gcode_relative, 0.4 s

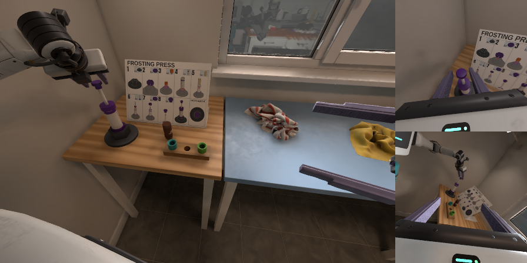R 417 -119 293, 20 97 -15, 90 -12 43, 128. L 497 535 271, 54 54 -65, 70 -71 0, 50. Base. Camera 148 28 498, 69 25 -68, 34 -94 0

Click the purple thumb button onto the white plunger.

T2 G91 G1 X-30.7 Y-30.8 Z24.5 A-0.1 B0.4 C0.0 S70.0
